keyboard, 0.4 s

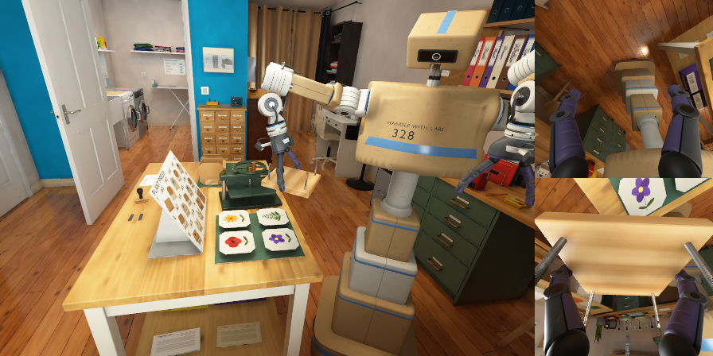R 92 339 748, 34 93 -15, 41 0 91, 126, tips 0 -81 142, 0 81 142. L 582 281 573, 0 100 0, -94 0 34, 126, tips 0 75 146, 0 -74 147. Base. Camera 1464, 2 41 91, 100 -5 0

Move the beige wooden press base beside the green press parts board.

B -97 -54 1.1
